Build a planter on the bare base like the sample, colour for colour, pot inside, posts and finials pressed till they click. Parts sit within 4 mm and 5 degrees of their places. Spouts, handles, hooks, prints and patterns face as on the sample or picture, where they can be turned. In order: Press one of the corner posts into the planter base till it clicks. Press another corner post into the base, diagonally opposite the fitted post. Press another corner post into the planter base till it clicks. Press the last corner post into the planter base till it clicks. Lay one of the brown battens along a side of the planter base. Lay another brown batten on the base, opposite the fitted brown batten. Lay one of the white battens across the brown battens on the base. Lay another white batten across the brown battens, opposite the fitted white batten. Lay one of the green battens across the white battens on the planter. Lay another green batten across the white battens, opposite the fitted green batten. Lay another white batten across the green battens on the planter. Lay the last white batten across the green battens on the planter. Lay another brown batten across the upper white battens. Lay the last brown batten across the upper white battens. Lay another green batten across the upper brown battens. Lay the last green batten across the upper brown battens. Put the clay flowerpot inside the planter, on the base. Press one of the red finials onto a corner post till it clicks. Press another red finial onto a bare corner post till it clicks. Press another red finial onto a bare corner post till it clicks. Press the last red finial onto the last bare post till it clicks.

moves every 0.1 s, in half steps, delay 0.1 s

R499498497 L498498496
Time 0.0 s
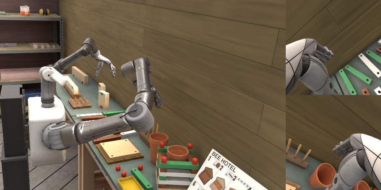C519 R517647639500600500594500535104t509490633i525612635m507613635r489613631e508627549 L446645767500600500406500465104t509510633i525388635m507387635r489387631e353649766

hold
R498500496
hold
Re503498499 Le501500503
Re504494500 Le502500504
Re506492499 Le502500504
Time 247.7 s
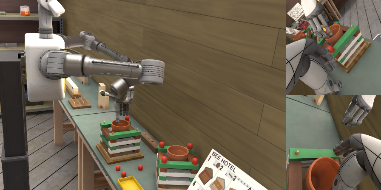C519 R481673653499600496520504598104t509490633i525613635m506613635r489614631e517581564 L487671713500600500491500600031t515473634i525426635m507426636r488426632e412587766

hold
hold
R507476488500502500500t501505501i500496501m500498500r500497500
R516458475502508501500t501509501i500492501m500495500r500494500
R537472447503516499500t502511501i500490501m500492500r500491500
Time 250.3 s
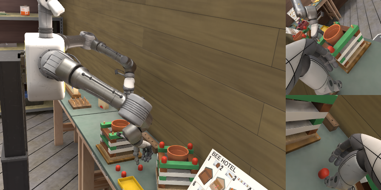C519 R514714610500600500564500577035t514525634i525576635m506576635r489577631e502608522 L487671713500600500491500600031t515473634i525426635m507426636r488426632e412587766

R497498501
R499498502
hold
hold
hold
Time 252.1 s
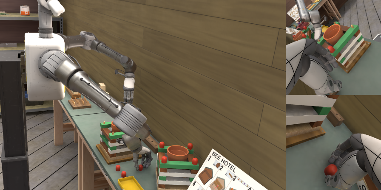C519 R514723610500600500564500577027t515529634i525572635m506573635r489573631e497619522 L487670713500600500491500600031t515473634i525426635m507426636r488426632e412587766

Rt500503500i500495500m500496500r500496500
Rt500503500i500495500m500496500r500496500
Rt500503500i500495500m500496500r500496500
Rt500499500i500500499m500496500r500496500
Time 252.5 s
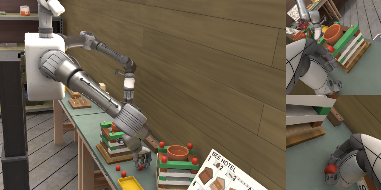C519 R514723610500600500564500577021t515531634i525567636m506569635r489568631e497619522 L487670713500600500491500600031t515473634i525426635m507426636r488426631e412587766

Rt500503499i500498499m500500499r500495500
Rt501510497i499495498m500499499r500495500
Rt502516496i499491498m500498499
Rt501512497i499493498
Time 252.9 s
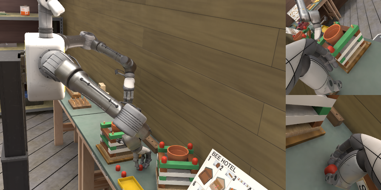C519 R514723610500600500564500577019t516533634i525566635m506569635r489563631e497619522 L487670713500600500491500600031t515473634i525426635m507426636r488426632e412587766

Rt501510497
Rt500510498i499492498
Rt500510498
Rt500510498
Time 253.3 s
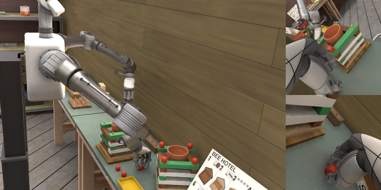C519 R514723610500600500564500577018t516533634i525566635m506568635r489562631e497619522 L487670713500600500491500600031t515473634i525426635m507426636r488426632e412587766

Rt501511497i499493498
R498486499t501511497
R498458499t501511497
R498426499t500510497
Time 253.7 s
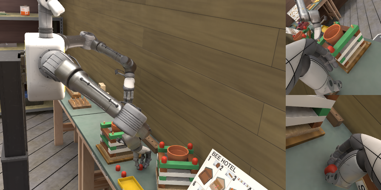C519 R514720610500600500564500577018t516533634i525566636m506568635r489562631e498617521 L487671713500600500491500600031t515473634i525426635m507426636r488426632e412587766

R498402499t501511497m500497499
R496390503t501513496i498492497m500496498
R495386509t501515495i498491496
R493390526t501515495i498490496
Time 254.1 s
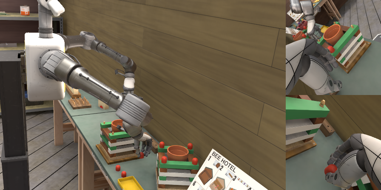C519 R514699611501600500564499577018t516533634i525566635m506568635r489562631e500603517 L487670713500600500491500600031t515473634i525426635m507426636r488426632e412587766

R488400548t501515496i499490497
R482418572t501515496
R478436591t501514496
R475450600t501514496e540500590
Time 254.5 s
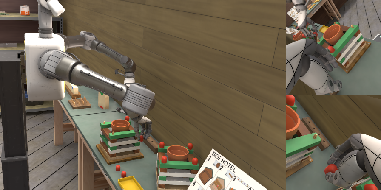C519 R511682624500600500564500577017t516534634i525566635m506568635r489562631e506597525 L487670713500600500491500600031t515473634i525426635m507426636r488426632e412587766

R473458604t501514496m500495499
R477472590t500512497i498491497m500496499
R483490566t500510497i499492497
R490502535t500509498m500497499
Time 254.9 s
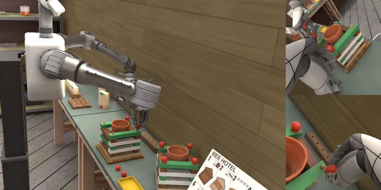C519 R507676643500600499564500577018t516533634i525566635m507568635r489562631e512598542 L487671713500600500491500600031t515473634i525426635m507426636r488426632e412587766

R495502513t500510497i499493498
Rt500510497
Rt500510497
Rt500510498
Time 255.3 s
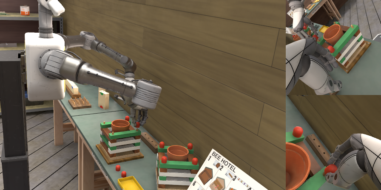C519 R506677645500600500564500577018t516533634i525566635m507568635r489562631e512599544 L487670713500600500491500600031t515473634i525426635m507426636r488426632e412587766

Rt500510498
Rt500510498
R497500496t500510497
Rt500510497
Rt500510497
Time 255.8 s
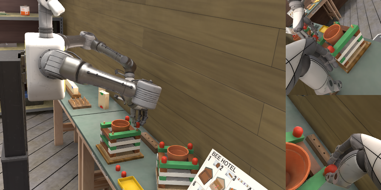C519 R506677644500600500564500577018t516533634i525566635m507568635r489562631e512599544 L487671713500600500491500600031t515473634i525426635m507426636r488426632e412587766

Rt500510497
Rt500510497
R498500499t500510497
R498504499t500510498
R498508499t500510498
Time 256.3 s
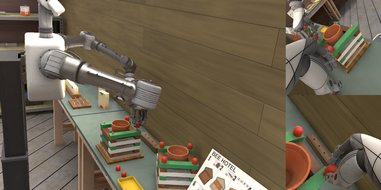C519 R506677645500600500564500577018t516533634i525566635m507568635r489562631e512600544 L487671713500600500491500600031t515473634i525426635m507426636r488426631e412587766

R498510499t500510498
R498510499t500510497
R496510498t500510497
R497512496t500510497
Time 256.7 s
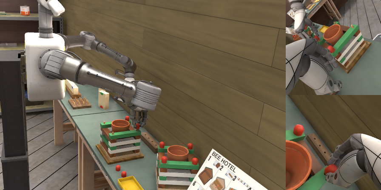C519 R506679645500600500564500577018t516533634i525566635m507568635r489562631e512601544 L487671713500600500491500600031t515473634i525426635m507426636r488426632e412587766

R499512497t500510497
R499510497t500510497
Rt500510497
Rt500510497
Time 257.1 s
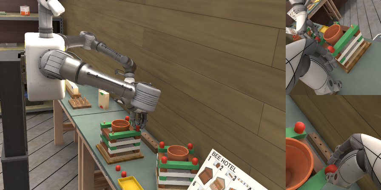C519 R506682645500600500564500577018t516533634i525566635m507568635r489562631e512603544 L487671713500600500491500600031t515473634i525426635m507426636r488426632e412587766

R498498499t500510497
Rt500510498
R498500499t500513496i498491497m500496498
R499506497t501522493i498486495m500493497
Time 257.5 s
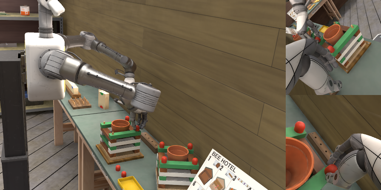C519 R506682645500600500564500577018t516533634i525566635m507568635r489562631e512603545 L487670713500600500491500600031t515473634i525426635m507426636r488426632e412587766

R499512497t502527490i498483494m500492497
R497516496t502529489i498483493
R497520496t503533486i497481492m499491496
R499520497t504536484i496479491m499489496
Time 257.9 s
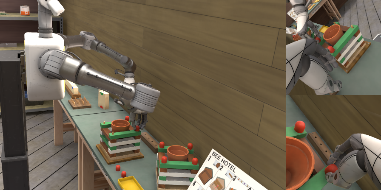C519 R506683645501600500564499577016t516534634i526564635m507568635r489562631e511604545 L487670713500600500491500600031t515473634i525426635m507426636r488426632e412587766

Rt505538482
Rt505538482
Rt504537482
R499516497t503529488i496484494m500492497
R499508497t501510497i499494498m500497499
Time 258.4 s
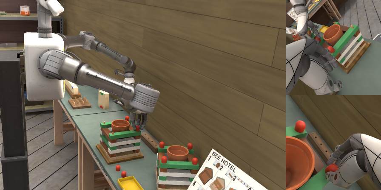C519 R506683645501600500564499577015t516535633i526564635m506568634r489562631e511604545 L487670713500600500491500600031t515473634i525426635m507426636r488426632e412587765

R499500497t500499500i501500500m500501500
R499500497i501500500r500501500
Ri500501500m500501500r500502500
R497500496t500501500i500501500m500501500
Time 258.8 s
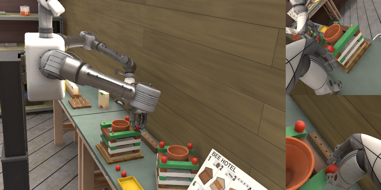C519 R507683645500600500564500577019t515532634i527565635m506569634r489563631e511603545 L487671713500600500491500600031t515473634i525426635m507426636r488426632e412587766

Rt500499500i500503500m500503500r500504500
Rt499495500i500508500m500507500r500508500
Rt499494500i499510500m500507501r500510500
Rt499496500i498506500m500504501
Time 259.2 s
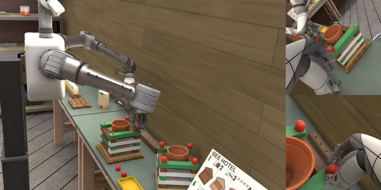C519 R506683645500600500564500577030t515528634i526573635m506576635r489571631e511603545 L487670713500600500491500600031t515473634i525426635m507426636r488426631e412587766

Rt500499500m500499500
Ri499499500
hold
hold
R498474499t500499500i500502500m500501500r500502500
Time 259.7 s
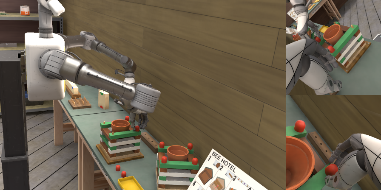C519 R506683645500600500564500577032t515527634i525574635m506575635r489574631e511603545 L487670713500600500491500600031t515473634i525426635m507426636r488426632e412587766

R498446495
R494426478500498500500
R486430458500494500500
R482470433500490500500
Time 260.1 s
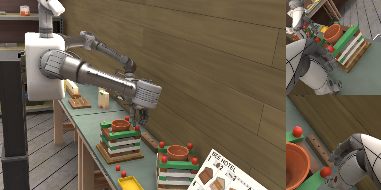C519 R506672642501600500563500578034t515526634i525576635m506576635r489576631e512594540 L487671713500600500491500600031t515473634i525426635m507426636r488426632e412587766

R478520418502488501500
R476556410501488503500
R477566412499488502500
R478570415500488500500
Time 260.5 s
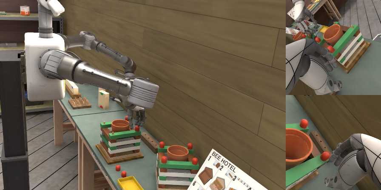C519 R502677626500600501557499582034t515526634i525576635m506576635r489576631e506595524 L487670713500600500491500600031t515473634i525426635m507426636r488426632e412587766

R477568417500488500500
R477568417500488500500
R477568417500488500500
R477568417500488500500
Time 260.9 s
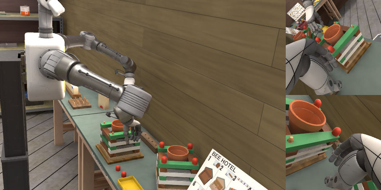C519 R497691609500600501549499587034t515526634i525576635m506576635r489576631e498598511 L487670713500600500491500600031t515473634i525426635m507426636r488426632e412587766

R478568420499490502500e458518448
R480570432499492502500e455538457
R486570449500494500500e464544474
R493562471e476544489
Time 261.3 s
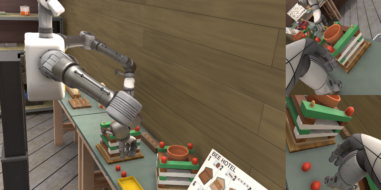C519 R493705594499600500543500590034t515526634i525576635m506576635r489576631e489604501 L487670713500600500491500600031t515473634i525426635m507426636r488426631e412587766

R495550488e481544497
R496528498e488530501
Re496512503
hold
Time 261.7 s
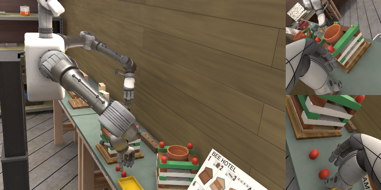C519 R493714592499600501542500591034t515526634i525576635m506576635r489576631e486609500 L487670713500600500491500600031t515473634i525426635m507426636r488426632e412587766

hold
R498518499
R498536499498498499500
R497544501
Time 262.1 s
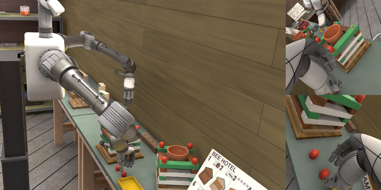C519 R493717592499600500542500591034t515526634i525576635m506576635r489576631e486612501 L487670713500600500491500600031t515473634i525426635m507426636r488426632e412587766

R499536502
R499524502
R498512499
R498502499
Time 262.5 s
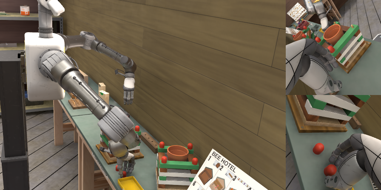C519 R493723592500600500541500591034t515526634i525576635m506576635r489576631e485616503 L487670713500600500491500600031t515473634i525426635m507426636r488426632e412587765

hold
Rt500501500i500499500m500499500r500499500
Rt501504500i500496500m500496500r500496500
hold
Ri500496500m500496500r500496500
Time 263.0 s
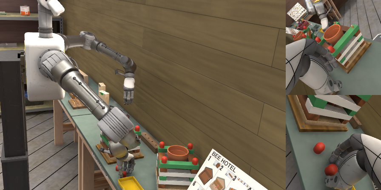C519 R493724592500600500541500591030t515528634i525574635m506573635r489574631e485616503 L487670713500600500491500600031t515473634i525426635m507426636r488426632e412587765

Rt500503500i500496500m500496500r500496500
Ri500496500m501496500r500496500
Rt500503500i500496500m501496500r500496500
Rt500503500i500496500m500496500r500496500
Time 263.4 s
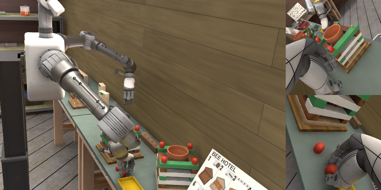C519 R493724592500600500541500591022t515531634i525569635m507569635r489569631e485616503 L487670713500600500491500600031t515473634i525426635m507426636r488426632e412587765

Rt500498500i500496500m500501500r500496500
Rt500501500i500499500m499500500r500495500
Rt501507498i499498499m500498499
Rt501514497i499496498m500496499
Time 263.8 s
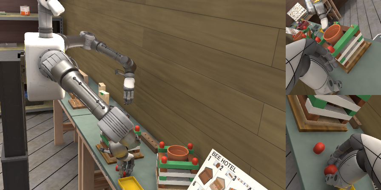C519 R493723592500600500541500591021t515530634i525567636m506568635r489564631e485616503 L487670713500600500491500600031t515473634i525426635m507426636r488426632e412587765

Rt501508498i500497499m500498499
Rt500508498i500495498m500497499
Rt500509498i499494498
Rt500510498m500496499
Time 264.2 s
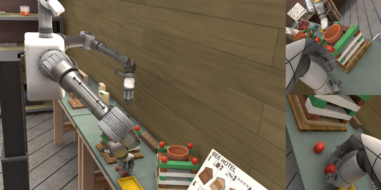C519 R493724592500600500541500591019t516533634i525567635m506568635r489562631e485616503 L487670713500600500491500600031t515473634i525426635m507426636r488426632e412587766

Rt501510498
R497494501t501510498i499494499m500496499
R497474501t500510497
R497448501t500510497
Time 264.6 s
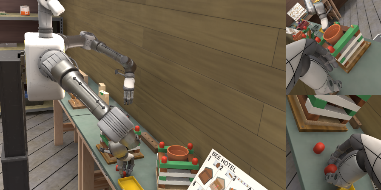C519 R493723592500600500541500591018t516533634i525567635m506568635r489562631e486615503 L487670713500600500491500600031t515473634i525426635m507426636r488426631e412587765

R495420504500498500500t500510497m500495498
R493402510500496500500t500510497
R485396524500490500500t500512497i499492498
R478400536502486501500t501513496i499491497
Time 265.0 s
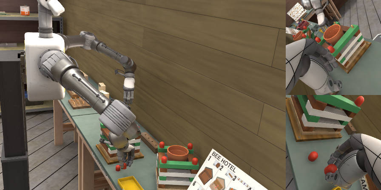C519 R492706593501600500540500592018t516533634i525567636m506568635r489562631e488603500 L487670713500600500491500600031t515473634i525426635m507426636r488426632e412587766

R470410552502478501500t501515496m500494498
R466418563499474502500t501515496
R460426574499470502500t501516495i499490497m500493498r500499500
R458432577499468502500t501516495
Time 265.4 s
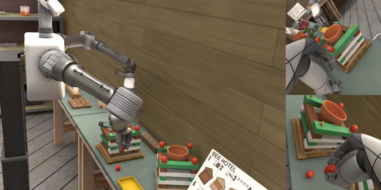C519 R487688604500600500525500597018t516533634i525567635m507567635r489562631e496594508 L487670713500600500491500600031t515473634i525426635m507426636r488426632e412587765

R455436578500468500500t501516495
R455438578500468500500t501513496i499492497
R457450575500468500500t500512497i499493498m500494498
R460466569502470501500t500511497e544474594
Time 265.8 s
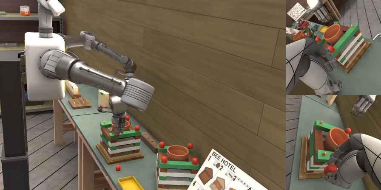C519 R478676620501600500502500600017t516533634i526566635m507567636r489561631e507589524 L487670713500600500491500600031t515473634i525426635m507426636r488426632e412587766

R473500547502480501500t500511497m500495498e534480575
R486526522t501512497e522490553
R494526503t501512497e508502527
Rt501512497e504498509
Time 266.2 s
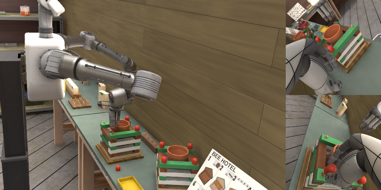C519 R474676629500600500490500600018t516533634i526566635m507567636r489561631e512587535 L487671713500600500491500600031t515473634i525426635m507426636r488426631e412587766

R498500495500500500500t501512497
Rt501512497
Rt501512497
Rt501512497
